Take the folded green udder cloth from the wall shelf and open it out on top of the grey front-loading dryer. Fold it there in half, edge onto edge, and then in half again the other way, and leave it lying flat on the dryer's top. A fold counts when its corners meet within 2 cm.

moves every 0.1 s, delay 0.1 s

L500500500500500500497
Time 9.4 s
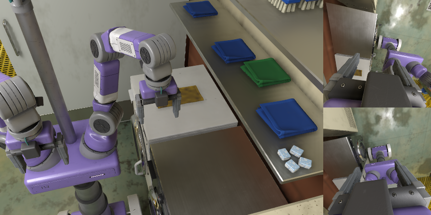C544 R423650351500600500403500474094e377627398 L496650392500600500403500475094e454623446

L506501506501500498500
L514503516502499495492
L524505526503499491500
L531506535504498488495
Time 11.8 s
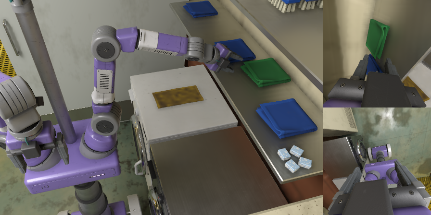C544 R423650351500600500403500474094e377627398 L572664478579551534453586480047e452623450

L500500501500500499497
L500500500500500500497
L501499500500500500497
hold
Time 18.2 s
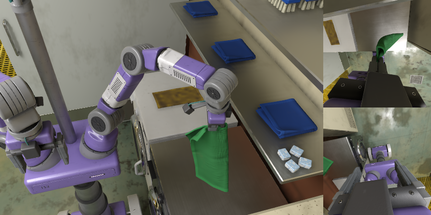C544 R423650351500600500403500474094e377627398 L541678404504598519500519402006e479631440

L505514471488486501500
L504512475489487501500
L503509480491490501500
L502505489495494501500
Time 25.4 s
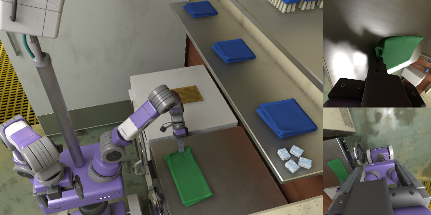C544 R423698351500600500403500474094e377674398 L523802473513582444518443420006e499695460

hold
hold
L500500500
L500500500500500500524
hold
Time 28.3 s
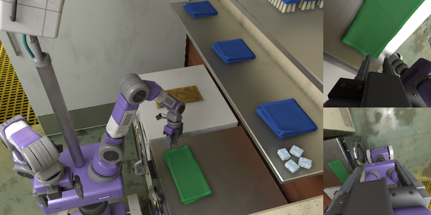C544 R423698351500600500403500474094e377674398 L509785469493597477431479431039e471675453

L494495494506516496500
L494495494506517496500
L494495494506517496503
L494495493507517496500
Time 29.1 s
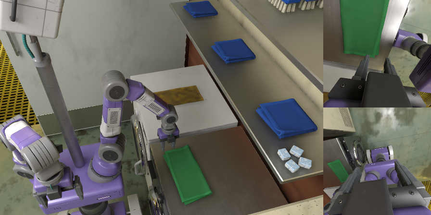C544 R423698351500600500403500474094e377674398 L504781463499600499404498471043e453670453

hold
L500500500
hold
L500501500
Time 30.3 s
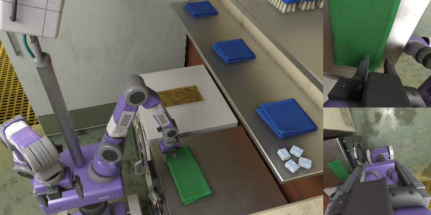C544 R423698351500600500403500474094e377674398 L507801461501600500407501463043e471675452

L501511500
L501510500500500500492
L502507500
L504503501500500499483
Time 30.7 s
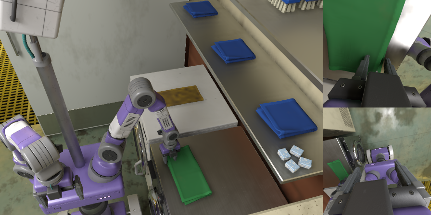C544 R423698351500600500403500474094e377674398 L507806461501600500407501463043e478678451

L505500502
L504500502500500500478
L504500502
L505500502500500501492
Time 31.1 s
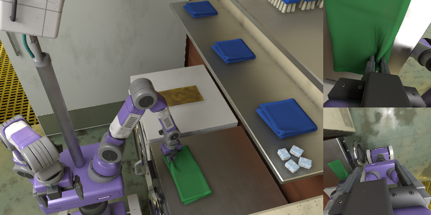C544 R423698351500600500403500474094e377674398 L509806462502600500407502463017e480679451

L505500502500500500492
L505501502500500500495
hold
hold
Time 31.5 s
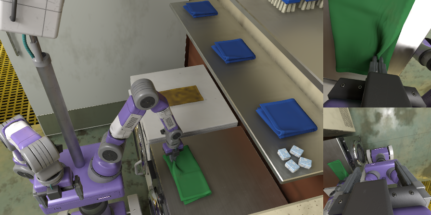C544 R423698351500600500403500474094e377674398 L511806463501600500407501463004e481679451

L505487502
L510474503
L516467505
L521466506500501500500
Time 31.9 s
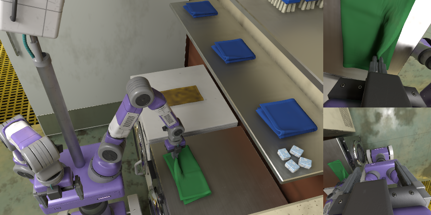C544 R423698351500600500403500474094e377674398 L514799464501600500407501463004e476677451

L526471507
L529477508
L533482510500501501500
L538486512
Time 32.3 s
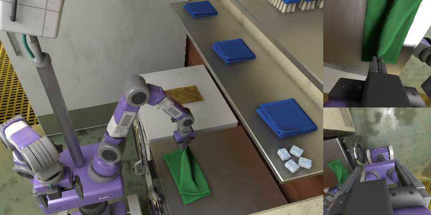C544 R423698351500600500403500474094e377674398 L526786467501600500407501464004e473676452

L541492512
L542498513
L542504513500501499500e533521500
L542510512e534525503
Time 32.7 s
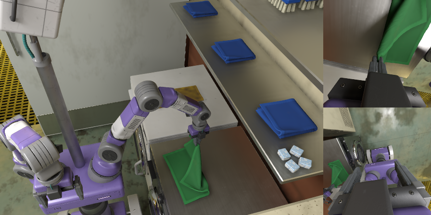C544 R423698351500600500403500474094e377674398 L544784473500600500406500465004e485682450

L539517512500501500500
L535522510
L526523508
L517522505
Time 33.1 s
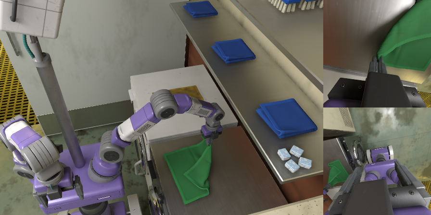C544 R423698351500600500403500474094e377675398 L560792478499600500406499466004e499694451

L511520503
L509520502
L507519503
L505516502
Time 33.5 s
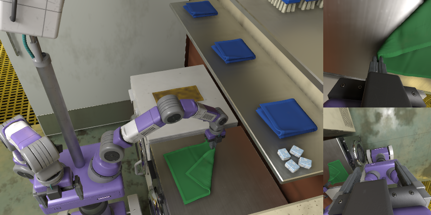C544 R423698351500600500403500474094e377675398 L565801479500600500406500466004e506702453

L503509501500501500500
L501503500
hold
hold
L500500500500500500531
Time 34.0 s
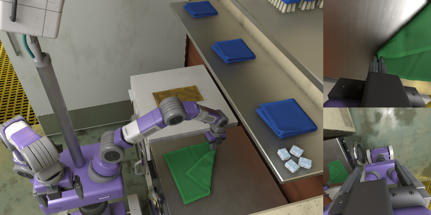C544 R423698351500600500403500474094e377675398 L566804479500600500406500467004e509705453

hold
hold
hold
hold
hold
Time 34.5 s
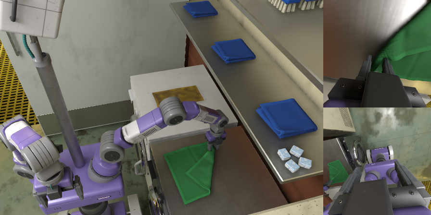C544 R423698351500600500403500474094e377675398 L566804479500600500406500467035e509705453

L500497500
L501487500
L500477499500502500500
L495474494500508500500
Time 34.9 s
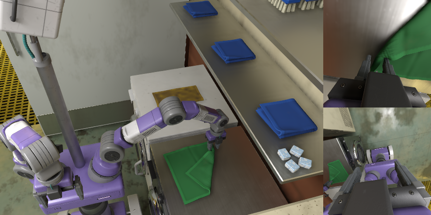C544 R423698351500600500403500474094e377675398 L566802479500600500406500467035e508704453

L489476489500514500500
L485483487500517500500
L483490487500517500503
L483493486500518500500
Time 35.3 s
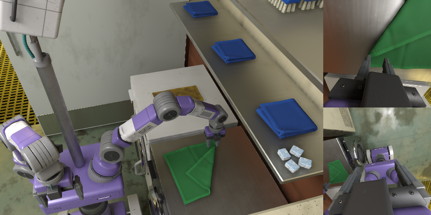C544 R423698351500600500403500474094e377675398 L562792476500600500401500484035e502696452

L484493486500518500500
L484493486500517501500
L483493486500517501500
L483493486500518500500
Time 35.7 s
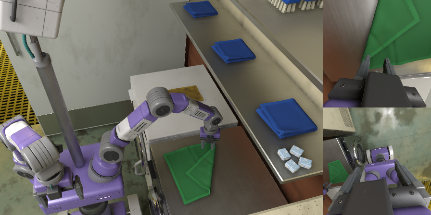C544 R423698351500600500403500474094e377675398 L555789470500600500401500511038e495689451

L483493486500518500500
L484493486500517500500
L484493486500517500503
L483493486500518500500
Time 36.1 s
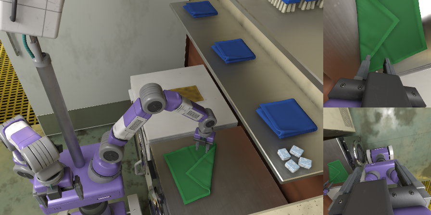C544 R423698351500600500403500474094e377675398 L547786463500600501407500537038e488684450

L483493486500518501504
L483493486500518501500
L484493486499517500500
L486494488499515500500
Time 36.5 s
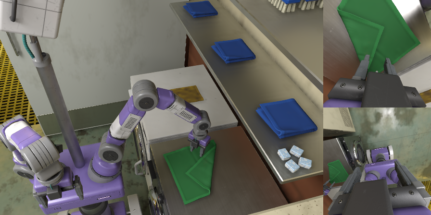C544 R423698351500600500403500474094e377675398 L540783457500600501421500561042e480679449

L489495491500511500500
L494498495500506500500
hold
hold
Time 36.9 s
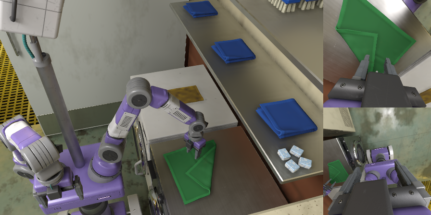C544 R423698351500600500403500474094e377675398 L535781453500600500432500574042e475677450

hold
L503510499500499500500
L506522498500498500500
L510533497500497500500
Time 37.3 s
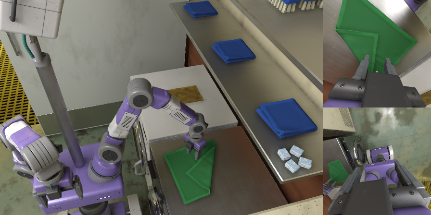C544 R423698351500600500403500474094e377675398 L536784453500600500432500573042e477677449

L511538496499496500500
L509535497499496499500
L507528498500497499500
L504519499
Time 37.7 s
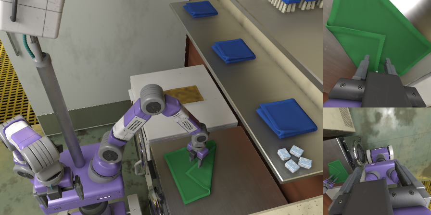C544 R423698351500600500403500474094e377675398 L540799451501600499428501569042e488684448

L502514499
L501511500
L500510500500500500492
L501506498
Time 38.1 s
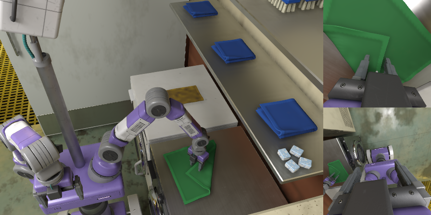C544 R423698351500600500403500474094e377675398 L541805451501600499428501569042e493688447

L503502497500500500483
L504500496
L504500497500500500490
L504500497
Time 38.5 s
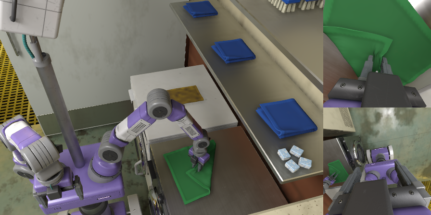C544 R423698351500600500403500474094e377675398 L543806450501600499427501569019e495689447

L504501496500500500492
L504501496500500500492
L503501497
L502501498
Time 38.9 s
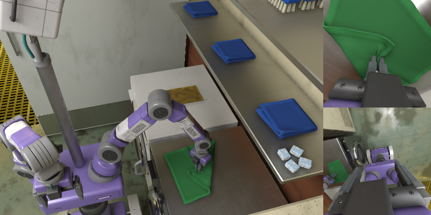C544 R423698351500600500403500474094e377675398 L544806448501600499427501569009e496689446

hold
hold
hold
L503489499500493500500
L506477499500487500500
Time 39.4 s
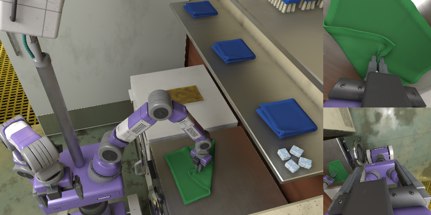C544 R423698351500600500403500474094e377675398 L545805448501600499427501568008e496690446

L509471498500484500500
L511470498500482500500
L516473497500481500500
L520476496500482500500
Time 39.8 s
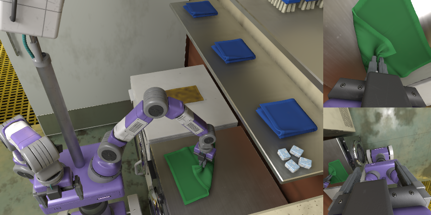C544 R423698351500600500403500474094e377675398 L549793447501600500412501547008e491686446

L522481494500482501500
L524486494500482501500
L526492494500482500500
L527497494500482500500
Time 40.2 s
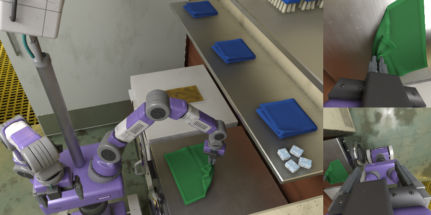C544 R423698351500600500403500474094e377675398 L559785445500600500402500521007e494688444

L527502494500482500500
L526508495500483500500
L524513495500483500500
L522517495500483500500
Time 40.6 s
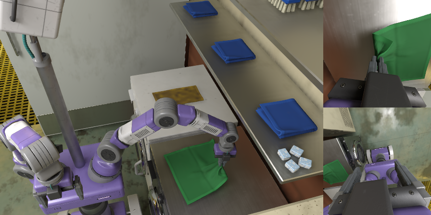C544 R423698351500600500403500474094e377675398 L571787442500600500400500495007e502695441

L518521496500484500500
L514523497500487500500
L510522498500490499500
L507521499500492499500
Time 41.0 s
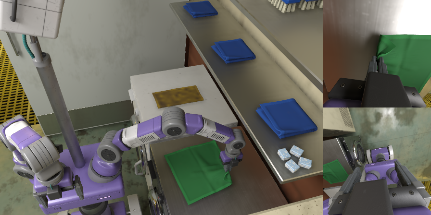C544 R423698351500600500403500474094e377675398 L578796441499600500404499473007e509705438

L505519499500494500500
L504517499500495500500
L502510500
hold
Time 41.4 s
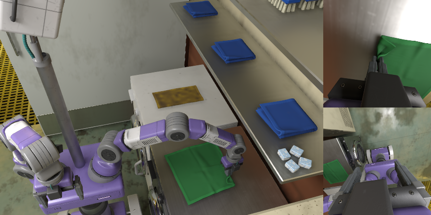C544 R423698351500600500403500474094e377675398 L580804440499600500407499464007e513711437

L500500500
hold
L500500500500500500528
L500500500
hold
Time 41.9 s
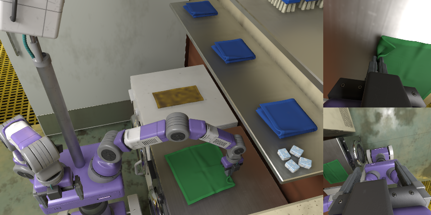C544 R423698351500600500403500474094e377675398 L580804440500600500407500464007e513712437

hold
hold
hold
L500498500
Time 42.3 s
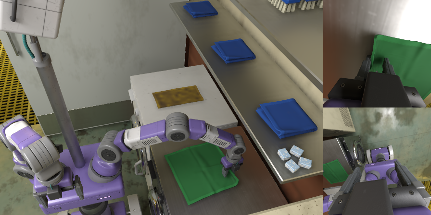C544 R423698351500600500403500474094e377675398 L580804440500600500407500464035e513712437

L501490500
L502481501
L502472503
L503467506
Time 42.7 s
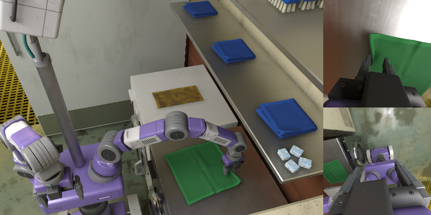C544 R423698351500600500403500474094e377675398 L581798441500600500407500464035e512710437

L503465509
L504466511
L503474509
L502483506
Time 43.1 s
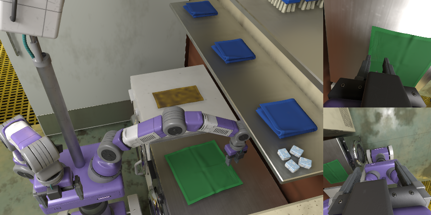C544 R423698351500600500403500474094e377675398 L582784445500600500407500464035e510706439

L501492503
L500498501
hold
hold
L503511497500500501500
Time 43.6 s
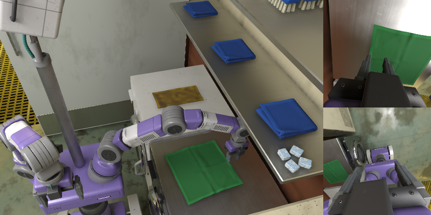C544 R423698351500600500403500474094e377675398 L582781446500600500407500464035e509705440

L507524495
L510535492499500502500
L511539491499500502500
L509537492499500502500
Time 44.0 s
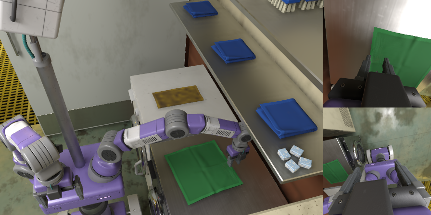C544 R423698351500600500403500474094e377675398 L585789444498600499407498464035e514712439

L508531493499500502500
L505522496
L502516498
L501512499
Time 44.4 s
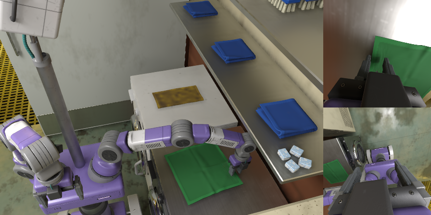C544 R423698351500600500403500474094e377675398 L588803441495600498407494464035e519724438

L500510500500500500493
L499506499
L497502499500500500486
L495501498
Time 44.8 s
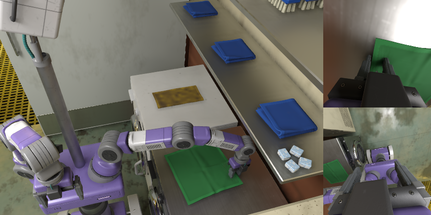C544 R423698351500600500403500474094e377675398 L588807441495600498407495464035e520726438

L496501499500500500490
L497501499
L497501499500500500492
L496501498500500500492
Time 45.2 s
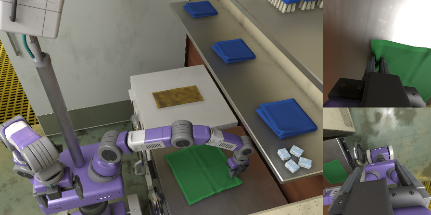C544 R423698351500600500403500474094e377675398 L586807440495600498407495464015e519724438

L496501498
hold
L499501500
hold
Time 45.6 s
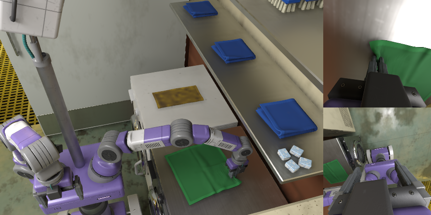C544 R423698351500600500403500474094e377675398 L585807439495600498407495464008e518722437

hold
L496488499
L491475497501500499500
L485467494
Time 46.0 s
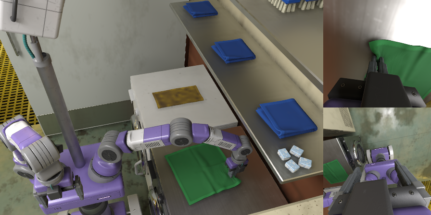C544 R423698351500600500403500474094e377675398 L584804439495600498407495464008e517720437

L479466491
L476470490
L474476489500499499500
L469481488
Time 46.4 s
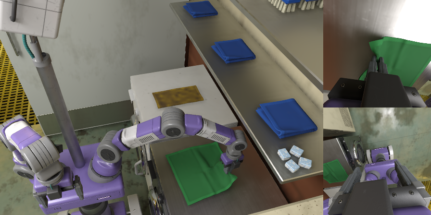C544 R423698351500600500403500474094e377675398 L575790435497600499407497464008e509704436

L464485486
L461490485
L460495484501500500500
L460502484
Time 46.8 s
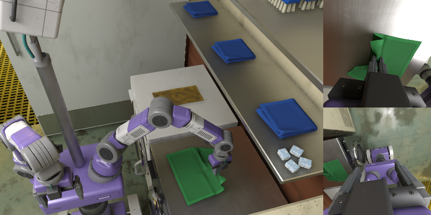C544 R423698351500600500403500474094e377675398 L559785429498600499407498463008e497691437

L461508484500500500500
L463515485500500499500
L466520486
L474521489500499500500
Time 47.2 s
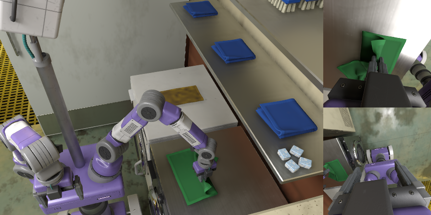C544 R423698351500600500403500474094e377675398 L542789422500600500407499463008e488683439

L482521493
L488521496
L492520497
L494518497
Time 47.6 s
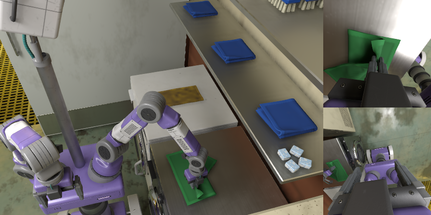C544 R423698351500600500403500474094e377675398 L535799419499600500407499462008e488684437

L495516498
L497510499
hold
hold
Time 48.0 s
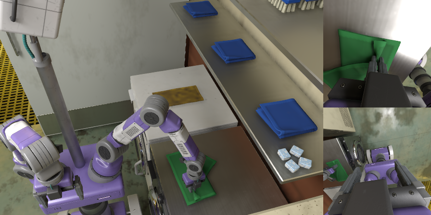C544 R423698351500600500403500474094e377675398 L533804418499600500407499462008e491686435

hold
L500500500500500500527
hold
hold
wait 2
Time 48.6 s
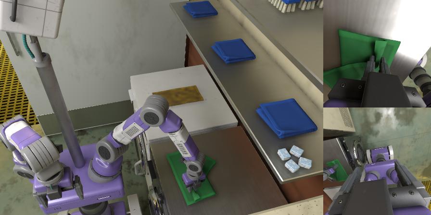C544 R423698351500600500403500474094e377675398 L533804418499600500407499462024e491686435

hold
L500493500
L499481501500501500500
L502473507500505499500
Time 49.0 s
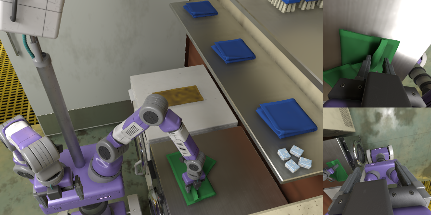C544 R423698351500600500403500474094e377675398 L533802418499600500407499463035e490685435

L507473516500511500500
L512478523500515500500
L515486526500517500500
L516490528500518500500
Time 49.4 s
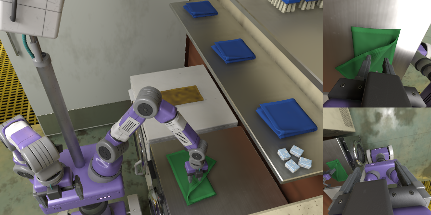C544 R423698351500600500403500474094e377675398 L536791426500600500402500479035e484681441

L516491529500518500500
L515491529501518500500
L515491528501518500500
L516491528500518500500
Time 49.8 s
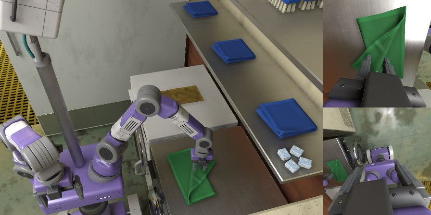C544 R423698351500600500403500474094e377675398 L543787438500600500400500506035e485681444

L516491529500518500500
L516491529500518500500
L516491528500518500500
L514492525500517500500
